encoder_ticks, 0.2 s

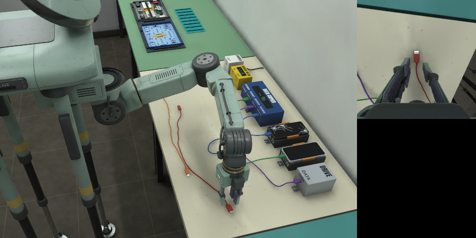R joints -5 103 87 105 -104 -89 -16, 547 -363 41, 0 0 -100, -99 -10 0, 30. Torso joints 578. Base. Camera 225 -994 972, 18 73 -66, 97 -24 0
1987,3224,3036,3246,868,1031,1863,30,578,0,0,2048

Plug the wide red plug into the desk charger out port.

1987,3209,3050,3253,886,1043,1855,30,578,0,0,2048
